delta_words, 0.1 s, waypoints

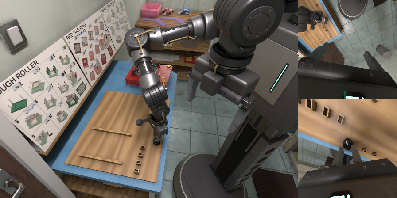R 41 714 489, 0 100 0, -44 0 90, 25. L 143 292 273, 0 100 0, 61 0 -79, 110. Base. Camera 779, 0 69 73, 100 0 0

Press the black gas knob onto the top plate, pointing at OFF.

R right 1 down 1 tipaway 0 L right 0 cw 1 B500500501
